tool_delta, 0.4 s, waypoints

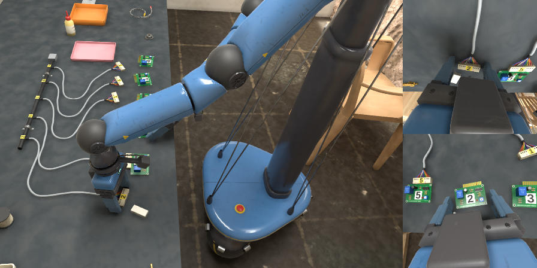R -90 736 704, -69 71 -17, -24 0 97, 88. L -140 740 445, 15 99 -2, 14 0 99, 68. Camera 755, 8 73 68, 99 -10 0

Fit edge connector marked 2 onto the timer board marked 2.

R500500500500500500475 L500500500500500500472
